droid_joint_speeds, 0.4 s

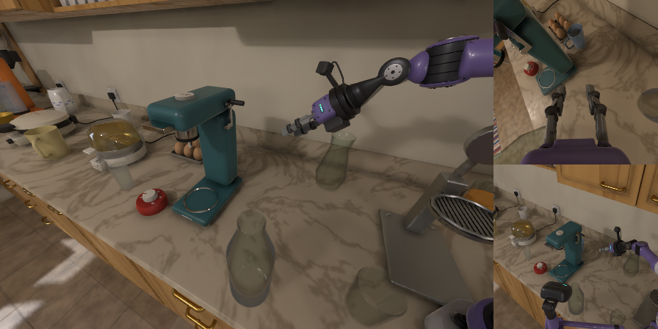R joints -7 8 100 -19 27 17, 424 131 238, 62 37 -69, 22 -93 -30, 34. Camera 83 371 423, 77 -27 -58, -33 -94 0

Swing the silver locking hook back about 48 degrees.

[0.08, 0.06, 0.20, -0.37, -0.85, -0.06, 0.59]
